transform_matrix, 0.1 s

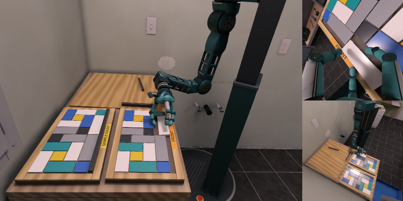R 147 384 57, -36 50 -79, 56 -56 -61, 66, tips 0 -39 153, 39 23 153, -35 20 152. Base. Camera -156 1027 565, 45 -75 -49, -84 -54 6
matrix: 0.750 0.558 -0.357 0.147 0.657 -0.561 0.503 0.384 0.080 -0.612 -0.787 0.057; gripper: 0.066; thumb: 0.000 -0.039 0.153; index: 0.039 0.023 0.153; middle: -0.035 0.020 0.152
base: 0.000 0.000 0.000

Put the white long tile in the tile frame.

matrix: 0.740 0.605 -0.295 0.148 0.650 -0.530 0.545 0.385 0.173 -0.595 -0.785 0.058; gripper: 0.063; thumb: 0.000 -0.039 0.152; index: 0.035 0.020 0.152
